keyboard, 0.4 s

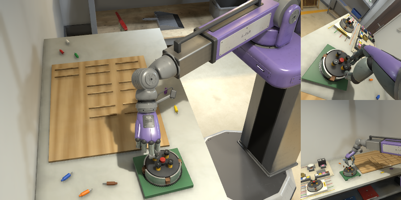R 10 887 750, -1 100 -1, 10 -1 -100, 28, tips 15 26 122, 23 69 123, 7 69 122, -9 31 78, -18 32 70. Base. Camera 1847, 0 67 74, 100 0 0

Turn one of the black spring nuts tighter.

> f1 w1 q1
